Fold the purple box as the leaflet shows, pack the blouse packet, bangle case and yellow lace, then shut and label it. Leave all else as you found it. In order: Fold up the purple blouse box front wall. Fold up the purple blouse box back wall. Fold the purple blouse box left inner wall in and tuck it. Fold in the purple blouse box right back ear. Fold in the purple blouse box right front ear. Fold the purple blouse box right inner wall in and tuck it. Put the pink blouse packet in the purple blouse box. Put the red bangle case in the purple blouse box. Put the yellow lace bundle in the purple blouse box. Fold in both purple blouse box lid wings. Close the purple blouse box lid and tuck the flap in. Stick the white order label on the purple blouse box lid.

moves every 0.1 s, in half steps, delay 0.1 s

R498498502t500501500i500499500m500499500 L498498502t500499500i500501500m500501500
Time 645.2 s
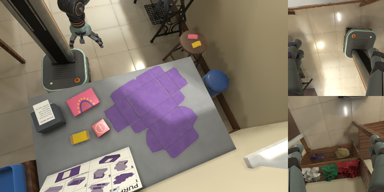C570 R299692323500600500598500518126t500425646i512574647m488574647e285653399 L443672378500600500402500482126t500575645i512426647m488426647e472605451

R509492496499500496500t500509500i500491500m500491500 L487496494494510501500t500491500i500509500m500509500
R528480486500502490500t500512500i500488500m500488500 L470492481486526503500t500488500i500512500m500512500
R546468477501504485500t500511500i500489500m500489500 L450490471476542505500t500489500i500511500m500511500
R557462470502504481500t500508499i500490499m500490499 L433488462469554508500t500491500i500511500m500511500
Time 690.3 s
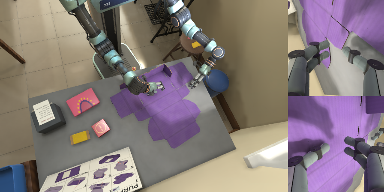C570 R544716336561576523569436534028t500479643i512524646m488524646e464688385 L598713345451562438538579548026t500522645i512479647m488479647e574674440

R498540511505496503500 L503502507500496500500 B499509490
R500540510505496503500 L503500507500494500500 B499511488
R500540508507494503500 L503502507500494500500 B499513486
R500540508507494503500 L502502508500494500500 B499514485
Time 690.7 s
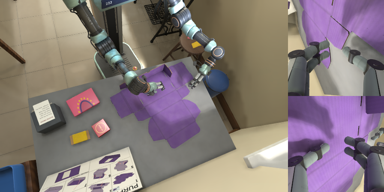C570 R544716336560576523569436534028t500479643i512524646m488524646e465686387 L598713345451562438538579548026t500522645i512479647m488479647e576676441

R500540508505494503500 L504502509500494500500 B498514485
R500540508505494503500 L503500507500494500500 B498514485
R500540508507494503500 L501500506 B499513487
R498540511506496501500 L501500506500496500500 B499511488
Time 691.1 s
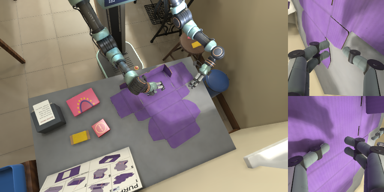C570 R544716336560577523569436534028t500479643i512524646m488524646e467685388 L598713345451562438539579548026t500522645i512479647m488479647e579679444

R498540511506496501500 L501502504 B499508491
L500502502500498500500 B499505494
hold
R494540511t500463504
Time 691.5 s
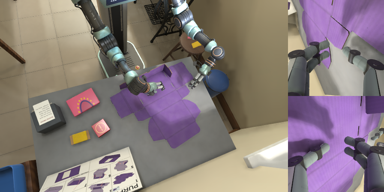C570 R544716336560576523569436534028t500479643i512524646m488524646e468683389 L598713345451562438539579548026t500522645i512479647m488479647e582681445

hold
hold
hold
R499520504 L495512493
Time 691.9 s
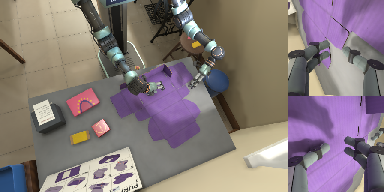C570 R544716336560576523569436534028t500479643i512524646m488524646e468683389 L598713345451562438539579548026t500522645i512479647m488479647e582681445

R496536509509500504500 L488522488
R494544511 L484516489
R492544512507502503500t500466503 L484506489
R494542511t500465504 L484504489
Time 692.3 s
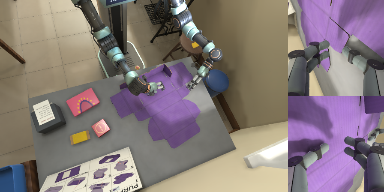C570 R544715336560576524569436533029t500478643i512524646m488524646e469683389 L596716343451562438539579548025t500521645i512479647m488479647e580681444

L486502491t500502501
L486494491t500502501
L486484491
L484476491
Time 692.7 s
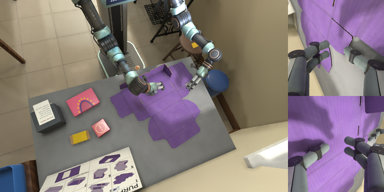C570 R544716336559577524570436532029t500478643i512524646m488524646e469683389 L595714342452562439540578548029t500525646i512479647m488479647e579682444

L482470491t500496500
L477466488t500493499
L470460483t500492499
Rt500465504 L461462479t500490498
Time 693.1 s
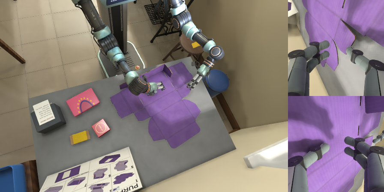C570 R544716336559577524570436532029t500478643i512524646m488524646e469683389 L594708341452563439540578548032t500529647i512479647m488479647e579681443

L455468476t500490498
L468484480t500493499
hold
Lt500502501
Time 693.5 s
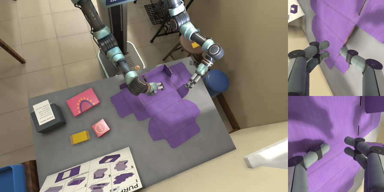C570 R544716336560577524569436532028t500479643i512524646m488524646e469683389 L587701338451562439540578548020t500516644i512479647m488479647e576681440

Lt500504501
L504502499t500505502
L527504513t500505502
L550510525t500504501
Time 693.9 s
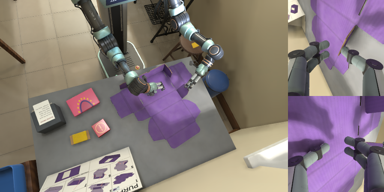C570 R544716336560577524570436532028t500479643i512524646m488524646e469683389 L588702338451562439539579548023t500520645i512479647m488479647e576681440

L541530523t500503500
L523548512t500501500
L511558506
L506552501
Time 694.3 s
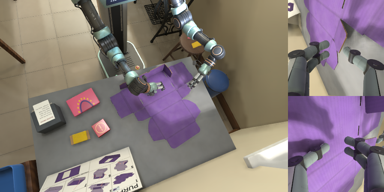C570 R544716336560577524570436532028t500479643i512524646m488524646e469683389 L595709343451561439539579548027t500523646i512479647m488479647e580681444

L484534489
L463508477
L463484479
Rt500464504 L475466485t500502500i500497500m500497500
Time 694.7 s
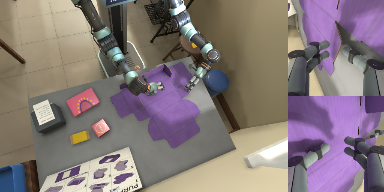C570 R544716336560577524570436532028t500479643i512524646m488524646e469683389 L591714340451561438539579548026t500523646i512479647m488479647e578682443

L472452481
L460448473t500503500i500497500m500497500
L449456467t500504499i500496500m500496500
L442468462t500503499
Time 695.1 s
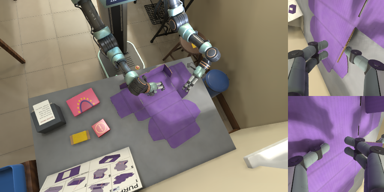C570 R544716336560577524570436532028t500479643i512524646m488524646e469683389 L583704336451562438539579548033t500526646i512476647m488476647e574682440

L439486461t500505499i500495500m500495500
L440504463t500504499
L444522466t500506500i500495500m500495500
L456534472t500505500i500495500m500495500
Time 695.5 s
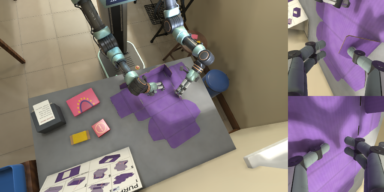C570 R544716336560577524570436532028t500479643i512524646m488524646e469683389 L570702328451562439539579548043t500532645i512472647m488472647e566682433

L467538478t500507500i500494500m500494500
L479534486t500506500i500495500m500495500
L502506498t500507500i500495500m500495500
L522476510
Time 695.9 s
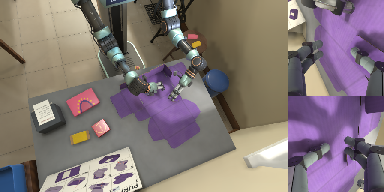C570 R544716336560577524570436532028t500479643i512524646m488524646e469683389 L564709324451562439539579548056t500539645i512466647m488466647e560682431

L531460514
L534460518t500504500i500496500m500496500
L552468527
L566480534t500499500
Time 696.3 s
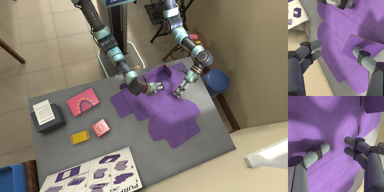C570 R544716336560577524570436532028t500479643i512524646m488524646e469683389 L571701328451562438539579548064t500543645i512462647m488462647e564681432

L547490523
L516498509
Lt500498501
hold
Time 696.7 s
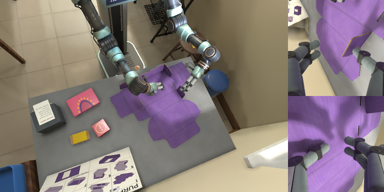C570 R544716336560577524570436532028t500479643i512524646m488524646e469683389 L579699332451562438539579548065t500542645i512461647m488461647e571681436

Lt500499500
hold
hold
Rt500463504 L507506497510490508500t500508500i500491500m500491500
L516512497522478518500t500511500i500488500m500488500
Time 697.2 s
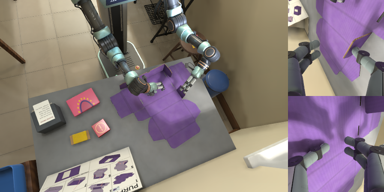C570 R544716336560577524570436532028t500479643i512524646m488524646e469683389 L579699332451562438539579548063t500541645i512461647m488461647e571681436

L520516498534470526500
L518522499541468531500
L514524499545466532500
L511524502547468532500
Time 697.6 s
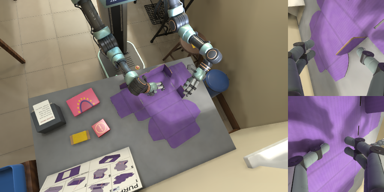C570 R544716336560577524570436532028t500479643i512524646m488524646e469683389 L582702332451566443513570570084t500551645i512450647m488450647e573677433

L504522501547468534500
L498520502547468532500
L494518501547466530500
L492516502547464532500
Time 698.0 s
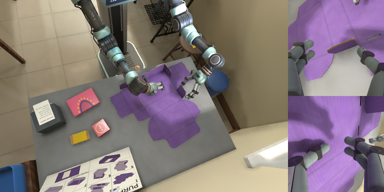C570 R544716336560577524570436532028t500479643i512524646m488524646e469683389 L583707333446571455479540589086t500551645i512449647m488449647e575670427

L492516500545464530500
L493516495542460528500
L496512491533464522500
L497510494523472516500
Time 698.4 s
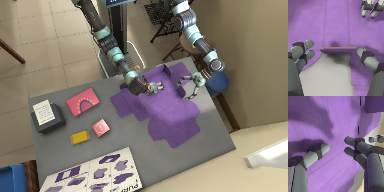C570 R544716336560577524570436532028t500479643i512524646m488524646e469683389 L581711333441572464449501586086t500551645i512449647m488449647e576662422

L492508510515488513500
L487504525510502510500
L483486530505506505500
L481468528
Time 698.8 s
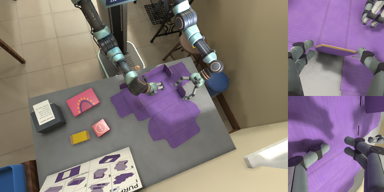C570 R544716336560577524570436532028t500479643i512524646m488524646e469683389 L579712335437570467440484579086t500551645i512449647m488449647e576662422

L478460535
L470460547500502502500i500502500m500504500
L464468556m500509500
L461480561503504504500m500515501
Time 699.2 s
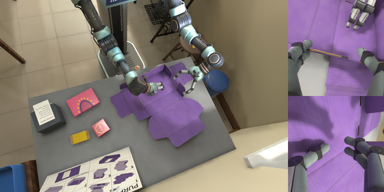C570 R544716336560577524570436532028t500479643i512524646m488524646e469683389 L575704343437570468441484579092t500551645i512447647m488438645e573674430

L460494557i500505500m500517501
L461506552505504507500i500506500m500519502
L466512545508504509500m500521502
L474518536510504508500m500522502
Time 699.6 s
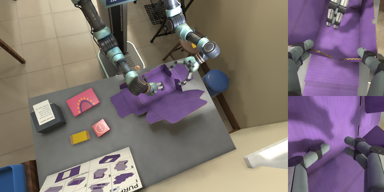C570 R544716336560577524570436532028t500479643i512524646m488524646e469683389 L567700355436570468442483580090t500551645i512451647m488439645e570684440

L482520522m500522501
L489524514i500495500m500520501
L495520507i500491500
L498516500i500489500
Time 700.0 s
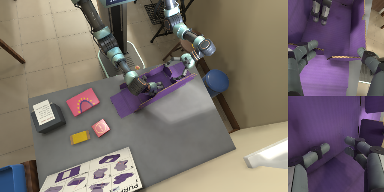C570 R544716336560577524570436532028t500479643i512524646m488524646e469683389 L563703361434569471443479580079t500552645i512458647m488453646e568688444

Li500486499m500507500
Li500484499m500504501
Li500482499m500500501
Li500481498m500498501
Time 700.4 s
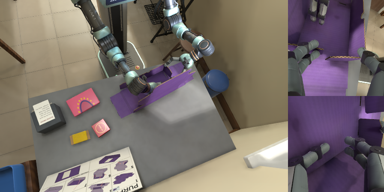C570 R544716336560577524569436532028t500479643i512524646m488524646e469683389 L562703362433569472444479580076t500552645i512458647m488459647e567689444

Li500480498m500497500
L505510495i500479497m500495500
Li500478497m500494500
Li500477497m500493500
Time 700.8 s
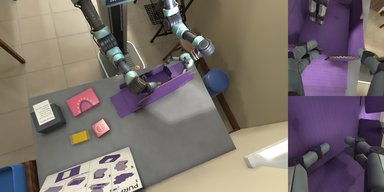C570 R544716336560576523569436532028t500479643i512524646m488524646e469683389 L562703362433569472445479581079t500552645i512455647m488457647e567689444

Li500477497m500492500
Li500477496m500492500
Li500477496m500491500
Li500477496m500491500
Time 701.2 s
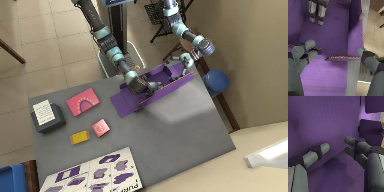C570 R544716336560576523569436533028t500479643i512524646m488524646e469683389 L562702362433569471445480581082t500552645i512452647m488454646e567689444

Lm500490500
Li500477496m500490500
R494530511 L507518495m500489500
R489500508 L508518498m500489500
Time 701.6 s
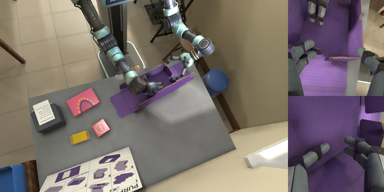C570 R544715336560576523569436533029t500478643i512524646m488524646e469683389 L562702362433569471445480581083t500552645i512450647m488453646e567689444

R474472501513506504500t500460502i500504501m500504501 L506518501m500488500
R438460484527524501500i500504500m500504500 Li500478496
R404462468538542499500t500477498i500503500m500503500 Lm500488500
R390470458542548496500t500494498
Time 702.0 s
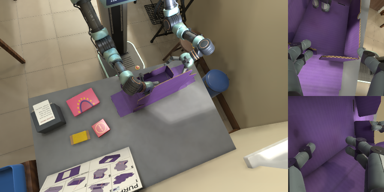C570 R535708334562574526573433515065t500444647i512527647m488527647e465684387 L563703362433569471445480581091t500552645i512443646m488444646e567689445

R391474454544548494500t500516500 L500510500507498503500i500488497m500498501
R398480447546550493500t500527500 Li500492498m500501501
R407484439546550493500t500526499 Li500495498m500504501
R420486432546548493500t500517499 Li500497499m500506501
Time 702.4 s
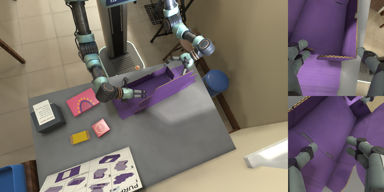C570 R513703322575563523566434465052t500459647i512528646m488528646e442687381 L562703362433569472444479581096t500551645i512438645m488440646e567689445

R437488429548546495500 Li500499499m500508501
R460490428552542496500 Li500501500m500509502
R492494438555536498500 Li500502501m500510502
R543498467553522502500t500501500 Li500503501m500512502
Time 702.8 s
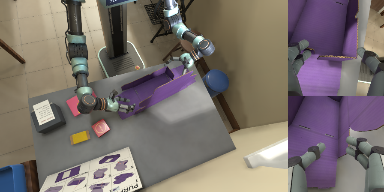C570 R501701307583552519546454424040t500470646i512528646m488528646e430681373 L563703362433569472444479580093t500552645i512441645m488442646e567689445

R579504499548508505500t500505500i500496500m500496500 Li500504501m500512501
R586520522527500505500t500506498i500496499m500496499 Li500503501m500512501
R573532531t500501500i500499500m500499500 Li500503500m500510500
R552532528t500505500i500496500m500496500
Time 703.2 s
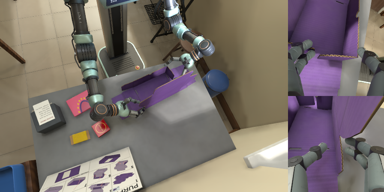C570 R517704307583548528542479412033t500475645i512525646m488525646e443672366 L563704362433569472444478580086t500552645i512447647m488451647e567689445

R537524523t500503501 Lt500502500m500504500
R521512514t500504500i500496500m500496500 Lt500496500i500504500m500501499
R510504508t500505500i500501500m500496500 Lt500491501i500507501m500501500
R505502505t500505500m500496500 Lt500492500i500505501m500499500
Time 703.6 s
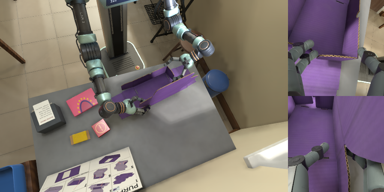C570 R524708310583548527541478412027t500478645i512523646m488522646e448675370 L563704362433569473444477580081t500551646i512451646m488456647e567689445

R503502506t500505500m500496500 Lt500496500i500501500m500497500
R505502505t500505500m500496500 Lt500500499i500498500m500496500
R505502507t500505500m500496500 Lt500502500i500497500
R505502507t500505500m500496500 Lm500497500
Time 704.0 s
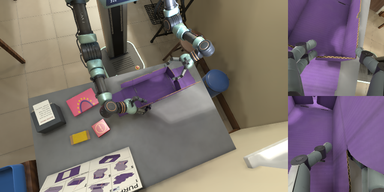C570 R525709311584548527542478412020t500484645i512525647m488517646e449675370 L563704362432569473444477580077t500548645i512454647m488453647e567689445

R505502505t500505500m500496500 Li500497500
Rt500505500m500501500 Lt500501500i500497500m500498500
Rt500505500
Rt500505500 Lt500501500
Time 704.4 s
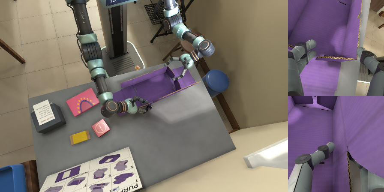C570 R526709312584548527542478412013t500490645i512525647m488515647e449675370 L563704362433569473444477580081t500550645i512453647m488451647e567689445

Rt500503498i500497499m500497499 Li500497500
Rt500510495i500490498m500489497
Rt500520488i500481494m500481493
R501498504t500526483i500476491m500476489
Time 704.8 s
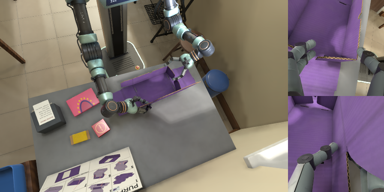C570 R526709312584548527542478412002t500497643i512521646m488512645e449675370 L563704362433569473444477580082t500551645i512453647m488451647e567689445

R503498504t500519487i500482493m500482491
Rt500521485i500480492m500479490
Ri500479492
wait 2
R499506504498500498500 L502502498
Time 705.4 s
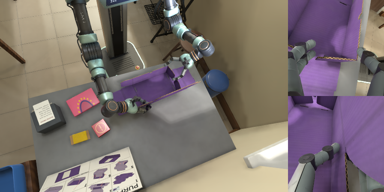C570 R526709312584548527541478412000t500500642i512518645m488510645e449675370 L563704362433569473444477580082t500551645i512453647m488451647e567689445

R499516506493500497500 L503504495500498502500
R498522509489500496500 L504494499
R494530513489500496500 L503480506
R493532516489500498500 L512464510
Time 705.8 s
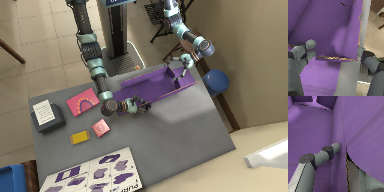C570 R526710312585546525540472413000t500500641i512519645m488510645e449677372 L563704362433568472444477579083t500551645i512452647m488451647e568689445

R493530516489500498500 L525454511t500497500i500500499m500501500
R492530514 L538470507487514494500t500489500i500509500m500509500
R494528509498498502500 L549500499467530486500t500487500i500511500m500511500
R495528507 L553520492454540483500t500490500i500512500m500511500
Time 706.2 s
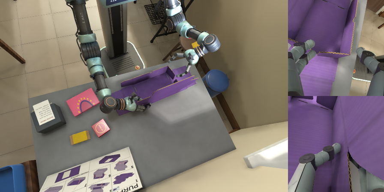C570 R525710313587545520538463415000t500501640i512520645m488511645e446681376 L568696365433569472446481582079t500548646i512452647m488452647e573686445

L551522492452542483500i500512500m500512500
R495528507503500506500 L552520494453544481500t500490500i500512500m500512500
L552520496453544479500t500489500i500512500m500512500
L552520496453544479500t500488500i500506500m500506500
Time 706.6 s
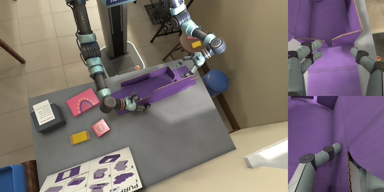C570 R525710313587545520539462416000t500502640i512520646m488511645e446682376 L579701363433567470475518595054t500537646i512467647m488466647e580683446

L552520494453542481500t500495500i500506500m500506500
L551522492455542480500i500502499m500502499
L551522492455542478500t500493498i500508498m500508498
L551520492453542479500t500498499i500502499m500502499
